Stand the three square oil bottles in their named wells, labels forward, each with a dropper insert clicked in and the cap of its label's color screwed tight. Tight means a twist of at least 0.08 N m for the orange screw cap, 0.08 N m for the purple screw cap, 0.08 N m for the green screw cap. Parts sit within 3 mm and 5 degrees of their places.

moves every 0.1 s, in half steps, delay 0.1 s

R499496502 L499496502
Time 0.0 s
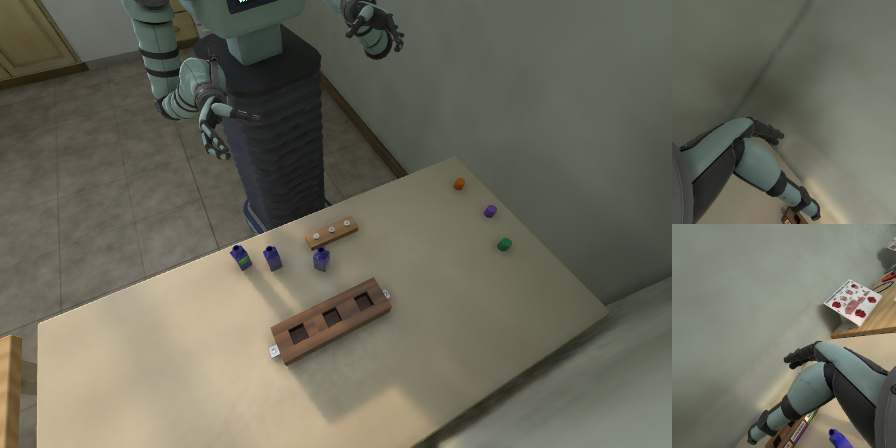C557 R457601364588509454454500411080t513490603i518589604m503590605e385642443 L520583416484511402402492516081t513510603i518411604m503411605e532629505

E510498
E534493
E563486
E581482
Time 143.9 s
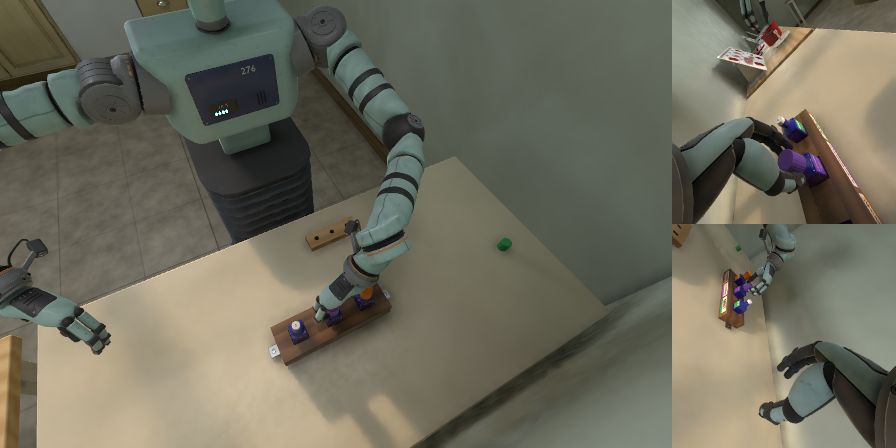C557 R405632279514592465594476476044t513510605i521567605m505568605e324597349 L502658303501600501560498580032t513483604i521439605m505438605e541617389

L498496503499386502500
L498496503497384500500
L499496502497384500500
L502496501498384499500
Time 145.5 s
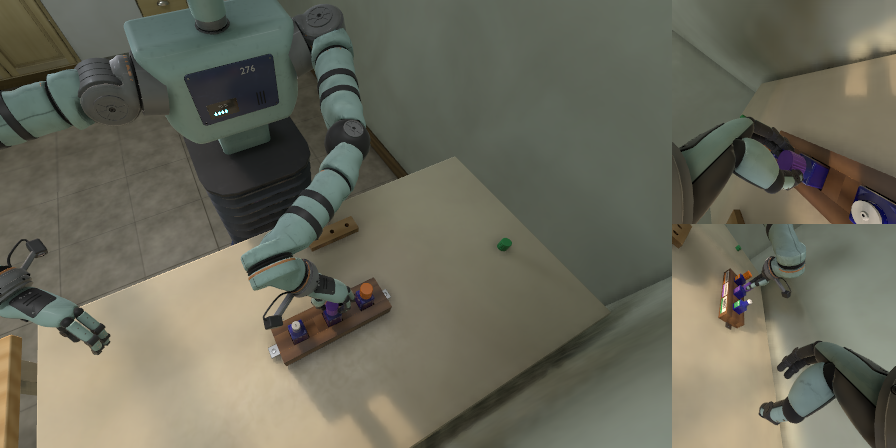C557 R405632279514592465594476476044t513510605i521567605m505568605e324597349 L501657303500600500400500493020t513477604i520444606m505444605e507609370

L500496503499554502500t501484495i499509497m500509497
L502496504499594502500
L503496507499610502500
L503496507499614502500e593512545
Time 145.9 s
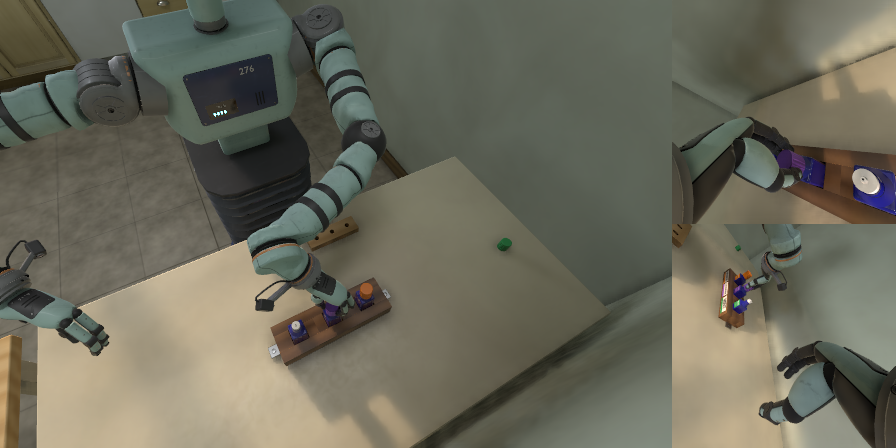C557 R405632279515592465594476476044t513510605i521567605m505568605e324596349 L501658303500600500409500541019t513476604i520445605m506444605e524614377

L499496504500616500500
L499496502500616500500
L500496503499616502500
L502498504500616503500
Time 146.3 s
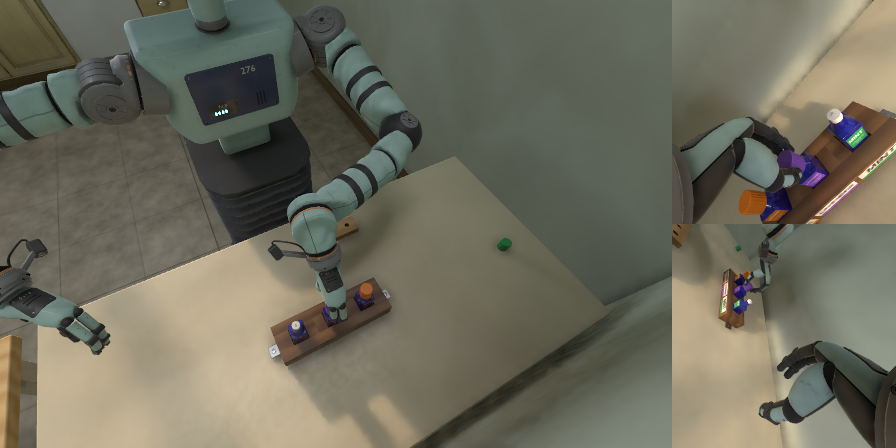C557 R404632279515592465594476476044t513510605i521567605m505568605e324597349 L501658303501600501484499599019t514476604i520445605m506444605e540615387

L503496502500616503500
L503496502499616504500
L504496501499614504500
L503496500499612502500t500489497i499506499m499506498
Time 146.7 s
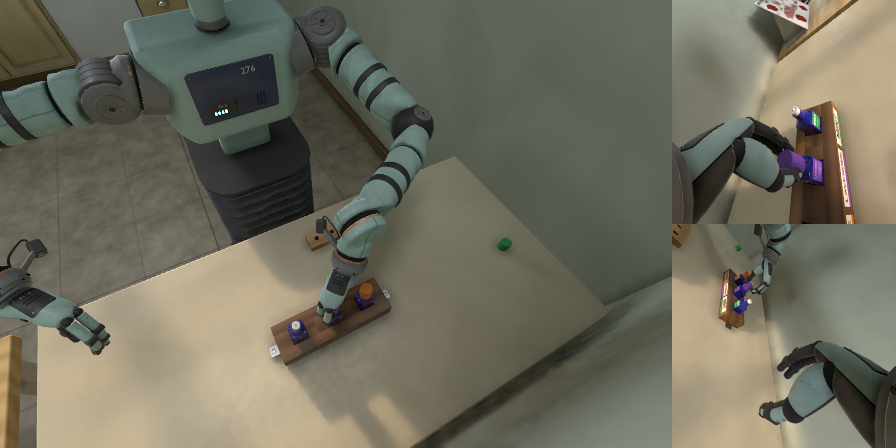C557 R405632279514592465594476476044t513510605i521567605m505568605e324597349 L501658303501600501557498582019t514476604i520445605m506444605e540616388

L499496502499606502500t500497499i500502499m500502499
L499496502499598502500t500501500i500499500m500499500
L498496503499568502500t500501500i500499500m501498500
Lt500501500i500498500m500498500
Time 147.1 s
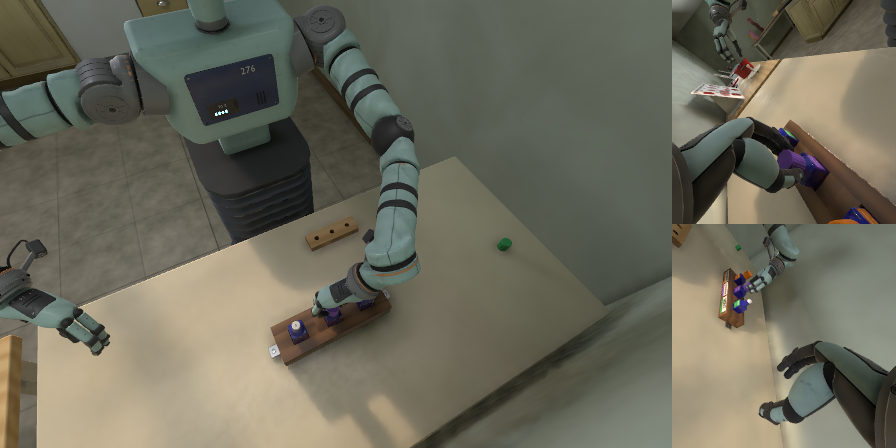C557 R405632278514592465594476476044t513510605i521567605m505568605e324597349 L501658302499600499598501520022t514478604i520444605m505443605e524612376

L502496504501474498500t499502500i500497500m500497500
L504496505501430498500t499505500i500495500m500495500
L503496507500406500500m500496500
L503498507500396500500
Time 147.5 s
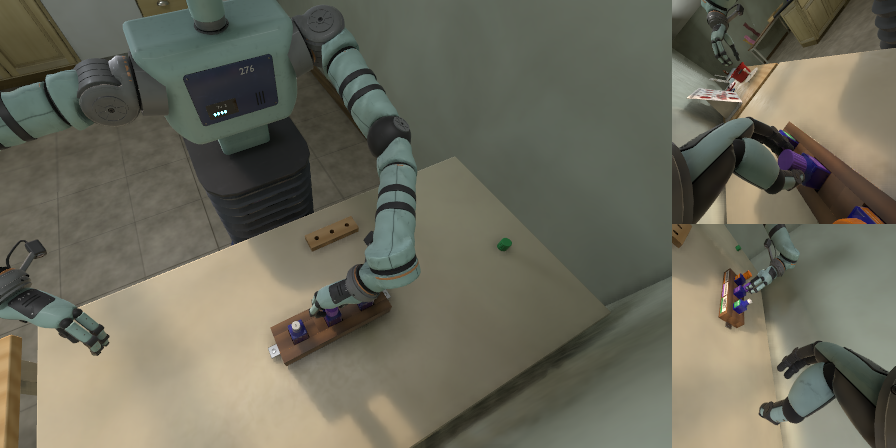C557 R405632279514592465594476476044t513510605i521567605m505568605e324596349 L501658303501600500588499547029t513481604i520440605m506439605e536616385

L499498504499394502500
L496496502499394502500
L496496502499394502500
L499496502499392502500
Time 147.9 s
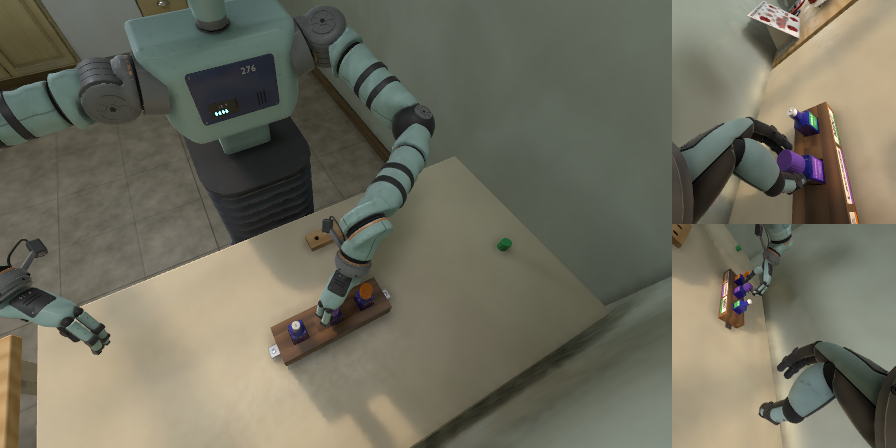C557 R404632279515592465594476476044t513510605i521567605m505568605e324597349 L501658303501600501527498596032t513483604i520438605m506438605e543613389

L500496503497392500500t500495500i500505500m500505500
L500496503498392499500
L500496503498418499500t500495500i500505500m500505500
L500496503500460497500t500496500i500505500m500506500
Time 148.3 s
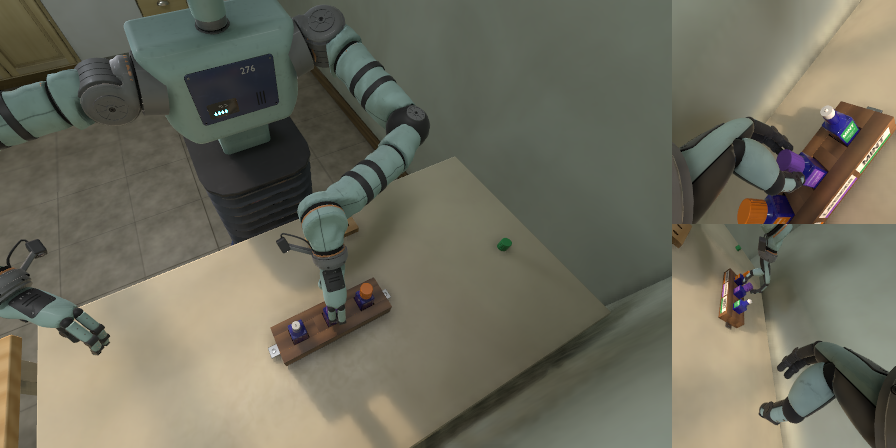C557 R405632279514592465594476476044t513510605i521567605m505568605e324597349 L501658303499600500450499587025t513479604i520442605m506442605e535612382

Lt500496500i500505500m500506500
L502496504t500501500i500506500m500500499
Lt500497499i499502499m500503498
Lt500490497i499503498m499505497
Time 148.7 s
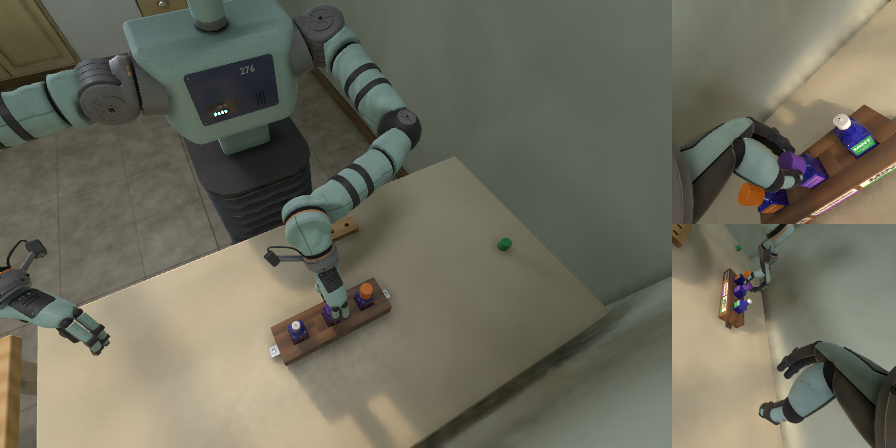C557 R405632279514592465594476476044t513510605i521567605m505568605e324596349 L501658303500600500442500581022t513479605i521446606m506444606e534611382

Lt501485496i499504498m499507498
L500498503500516500500t501485496i499506498
L500498503500542500500m500507498
L502496504500556500500m500508497
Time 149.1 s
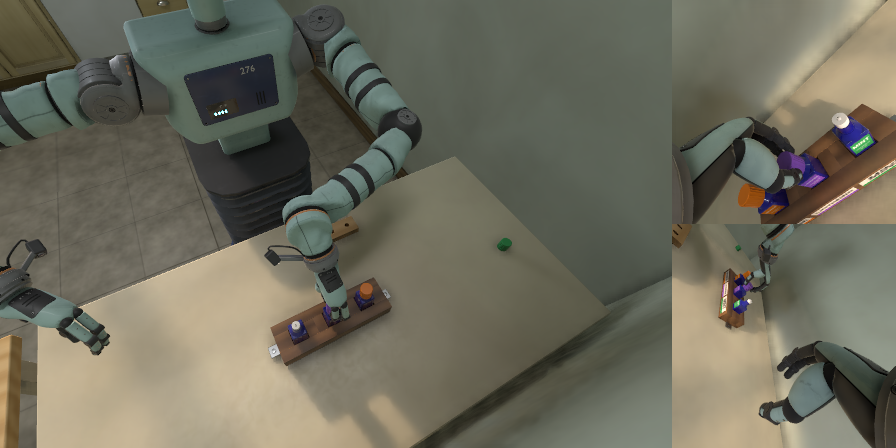C557 R404632279515592465594476476044t513510605i521567605m505568605e324597349 L501658303500600500450500587019t513476604i520446605m505444605e537612383

L504496505500560500500t500486496i499507498
L503496502499560502500t500484495i499508498m500509497
L500498503499562502500t500482494i499509498m500510497
L500498503499562502500t501481493m500510496
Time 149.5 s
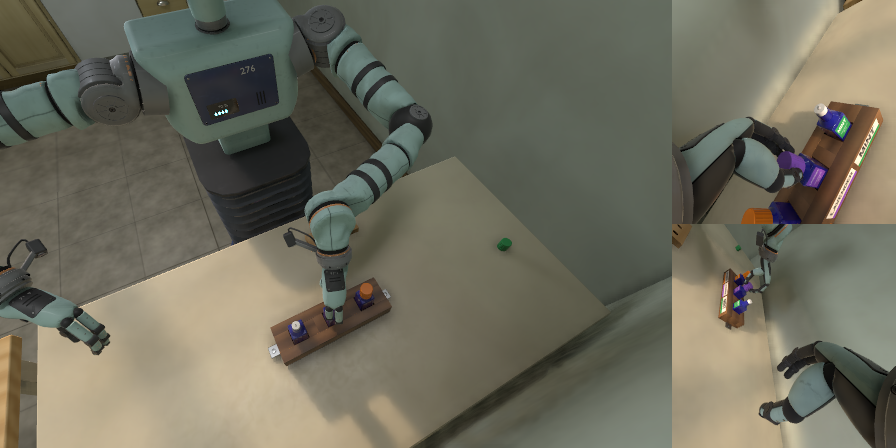C557 R405632279514592465594476476044t513510605i521567605m505568605e324597349 L501658303500600500493500600018t514476604i520447605m505445605e542613388

L502496501499560502500
L500496503500560500500t500481494i498509497
L502496504500560500500
L502496504499560502500
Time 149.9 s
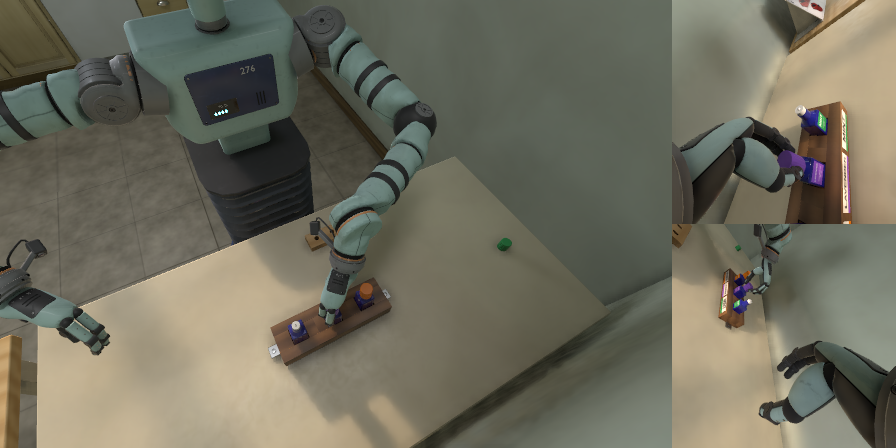C557 R405632279514592465594476476044t513510605i521567605m505568605e324597349 L501658303500600500543500590017t516476604i520446605m505445605e543614390

L500496503499562502500
L500496503500546500500t495484495i499509497m500509497
L500496503500520500500t494482493i499510496m500509496
hold
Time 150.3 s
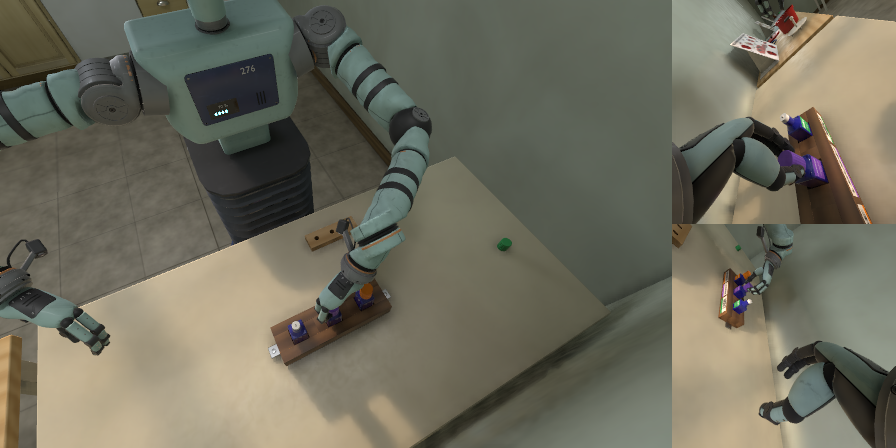C557 R405632279514592465594476476044t513510605i521567605m505568605e324597349 L501658303500600500569500572017t518476604i520446605m505446605e541615388

Lm500509497
Lt493482493i498509497
hold
hold
L503496502t492482493
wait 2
L502496504500524500500t491482493
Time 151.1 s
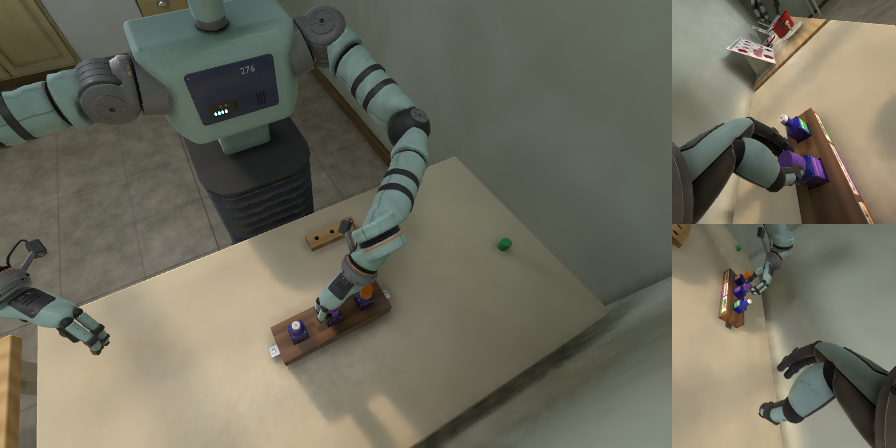C557 R404632279514592465594476476044t513510605i521567605m505568605e324597349 L501658303500600500569500572017t517476604i520446605m505445605e541615388

L502496504500544500500
L499496504500534500500
hold
hold
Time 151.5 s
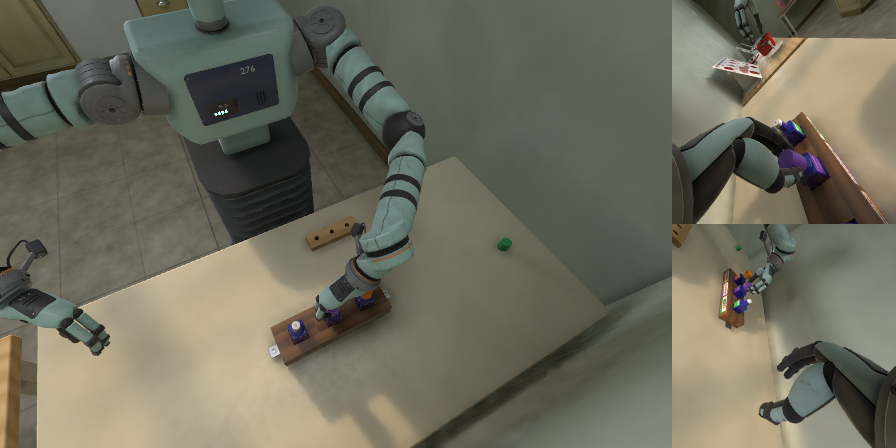C557 R405632278514592465594476476044t513510605i521567605m505568605e324597349 L502658303500600500583500556018t514476604i520444605m505446605e537615385

hold
L498498506500524500500t493482494i499512497
L497498508500544500500
L497498508500532500500
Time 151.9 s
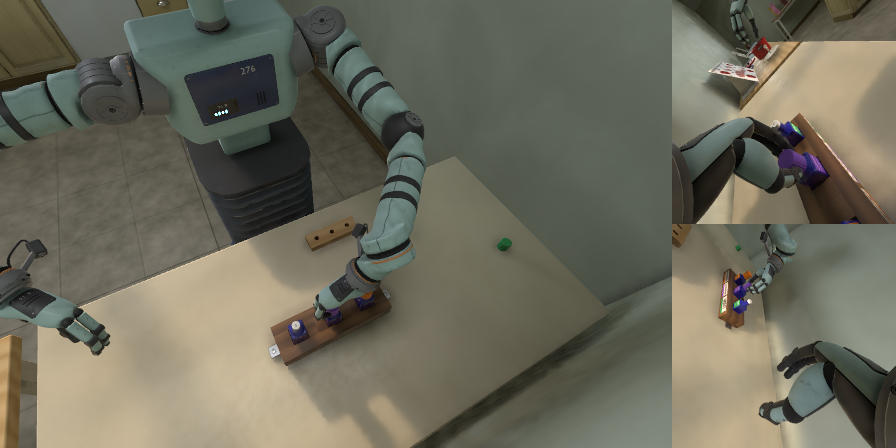C557 R405632279514592465594476476044t513510605i521567605m505568605e324597349 L501658303500600500589500546017t509475603i520444606m505447605e534615382

L498498506500512500500t501485495i499513496m500506497
L501496508t506487496
Lt508488497
Lt506491498i498509497m500503499
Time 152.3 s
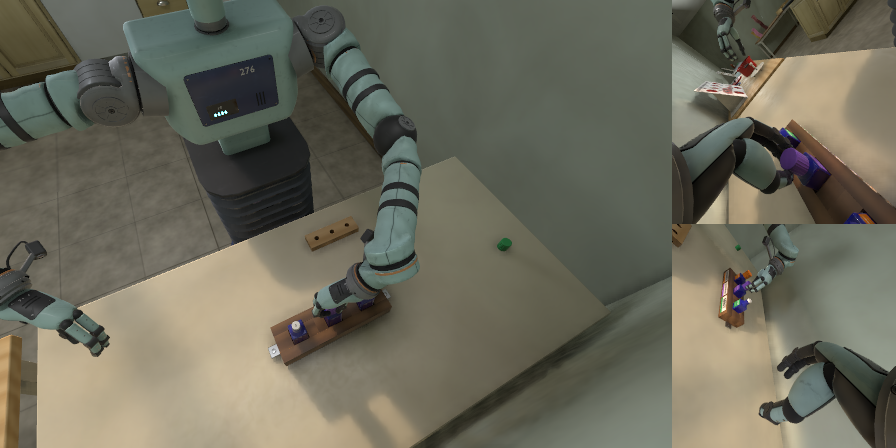C557 R405632278514592465594476476044t513510605i521567605m505568605e323596349 L501658302499600500593501537011t504471602i521446605m505449604e532615381

L501496506t502497499i499503499m500501499
L502496504500500500500t499500500i500499500m500499500
L501494506500498500500t499501500i500499500
L499494504500496500500t499502500i500499500m500498500
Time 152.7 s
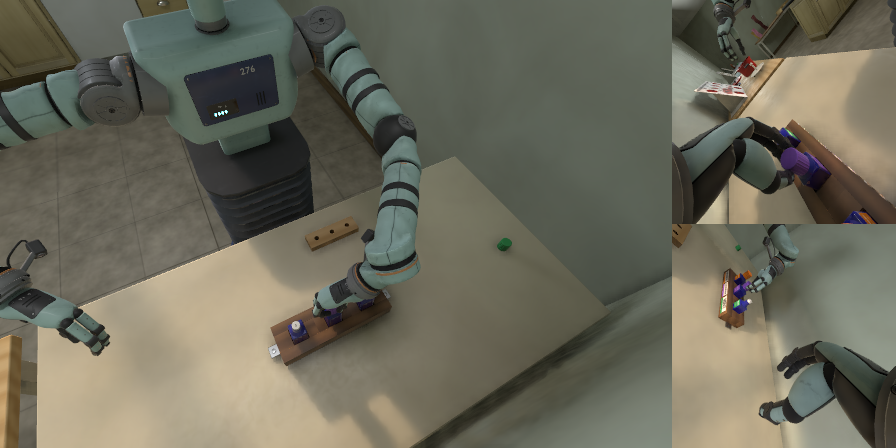C557 R405632279514592465594476476044t513510605i521567605m505568605e323596349 L501658302499600500593501537014t503473602i521444606m505449604e532614381

L500494503500498500500t500502500i500498500m500498500
L502490504500502500500t502506500i500495500m500493500
L502476504t506510502i499493500m500489501
L505462506496496499500t507504502i499499500m500496501
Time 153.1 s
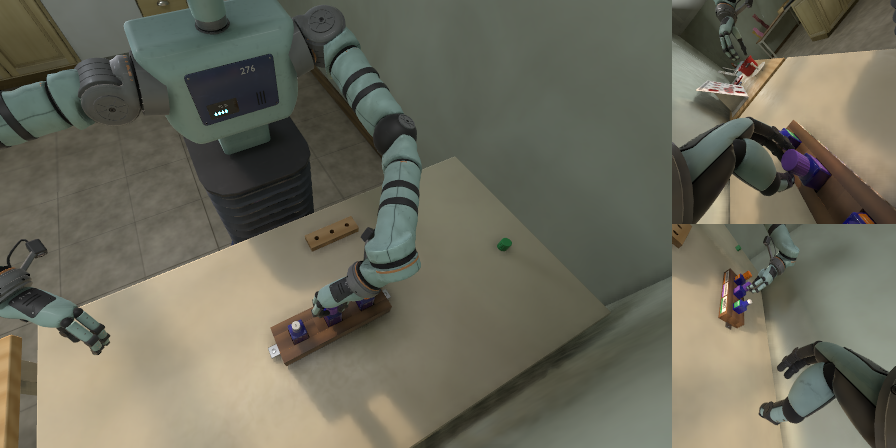C557 R405632279514592465594476476044t513510605i521567605m505568605e324597349 L501656303499600500593501538022t504477602i521441606m505444604e532613381

L522456514479476495500t506507502i499496500m500494501
L543458526463456490500t504505500i500497499m500496500
L562464540457446491500t503505500i500496500
L577470548459446495500
